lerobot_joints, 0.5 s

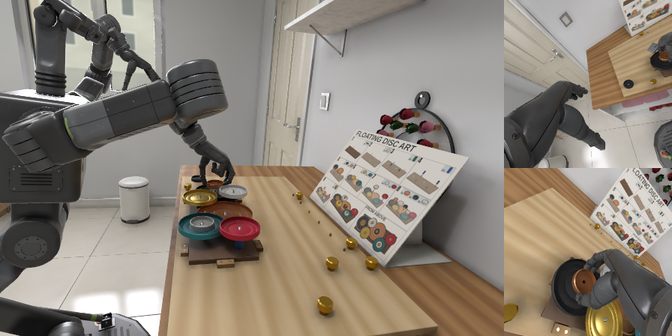R joints 122 30 -111 123 69 -85 112, 454 -101 81, 0 0 -100, 95 -32 0, 49, tips 15 14 124, 24 78 126, 6 78 125, -10 43 56, -22 42 51. L joints 149 65 -74 124 -66 110 -115, 281 249 347, 0 0 -100, -100 0 0, 96, tips 15 12 123, 21 -106 124, 4 -106 125, -13 -107 122, -28 -104 102. Torso joints 218. Base. Camera 158 -883 372, 46 84 -27, 89 -46 7
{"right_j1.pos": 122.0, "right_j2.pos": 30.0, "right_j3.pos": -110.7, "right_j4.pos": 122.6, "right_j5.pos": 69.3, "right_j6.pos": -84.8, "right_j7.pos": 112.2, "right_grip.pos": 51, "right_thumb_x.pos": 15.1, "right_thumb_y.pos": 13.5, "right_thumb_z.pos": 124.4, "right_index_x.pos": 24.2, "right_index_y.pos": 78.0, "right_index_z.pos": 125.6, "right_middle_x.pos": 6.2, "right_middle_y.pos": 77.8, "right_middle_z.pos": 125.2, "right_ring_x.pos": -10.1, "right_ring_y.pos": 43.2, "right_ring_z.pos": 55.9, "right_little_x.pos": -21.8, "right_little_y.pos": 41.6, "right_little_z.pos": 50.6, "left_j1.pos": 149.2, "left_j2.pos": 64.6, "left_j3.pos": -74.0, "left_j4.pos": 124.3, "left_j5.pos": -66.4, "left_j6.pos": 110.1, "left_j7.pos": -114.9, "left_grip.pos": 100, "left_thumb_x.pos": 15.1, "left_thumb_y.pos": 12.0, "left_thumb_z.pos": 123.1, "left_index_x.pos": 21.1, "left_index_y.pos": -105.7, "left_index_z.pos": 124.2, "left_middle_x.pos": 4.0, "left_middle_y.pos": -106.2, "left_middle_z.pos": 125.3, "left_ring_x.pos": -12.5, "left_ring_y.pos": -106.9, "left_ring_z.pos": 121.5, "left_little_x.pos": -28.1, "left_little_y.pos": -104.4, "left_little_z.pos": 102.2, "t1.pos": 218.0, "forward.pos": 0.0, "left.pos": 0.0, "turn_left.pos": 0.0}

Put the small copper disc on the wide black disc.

{"right_j1.pos": 121.6, "right_j2.pos": 30.1, "right_j3.pos": -110.9, "right_j4.pos": 122.7, "right_j5.pos": 68.8, "right_j6.pos": -84.6, "right_j7.pos": 112.4, "right_grip.pos": 36, "right_thumb_x.pos": 16.1, "right_thumb_y.pos": 28.5, "right_thumb_z.pos": 122.4, "right_index_x.pos": 22.6, "right_index_y.pos": 70.9, "right_index_z.pos": 125.0, "right_middle_x.pos": 6.1, "right_middle_y.pos": 70.0, "right_middle_z.pos": 123.5, "right_ring_x.pos": -10.2, "right_ring_y.pos": 43.5, "right_ring_z.pos": 55.7, "right_little_x.pos": -21.4, "right_little_y.pos": 41.6, "right_little_z.pos": 50.6, "left_j1.pos": 149.2, "left_j2.pos": 64.7, "left_j3.pos": -74.0, "left_j4.pos": 124.3, "left_j5.pos": -66.4, "left_j6.pos": 110.1, "left_j7.pos": -115.0, "left_grip.pos": 100, "left_thumb_x.pos": 15.1, "left_thumb_y.pos": 12.0, "left_thumb_z.pos": 123.1, "left_index_x.pos": 21.1, "left_index_y.pos": -105.7, "left_index_z.pos": 124.2, "left_middle_x.pos": 4.0, "left_middle_y.pos": -106.2, "left_middle_z.pos": 125.3, "left_ring_x.pos": -12.5, "left_ring_y.pos": -106.9, "left_ring_z.pos": 121.5, "left_little_x.pos": -28.1, "left_little_y.pos": -104.4, "left_little_z.pos": 102.2, "t1.pos": 218.1, "forward.pos": 0.1, "left.pos": 0.0, "turn_left.pos": 0.0}
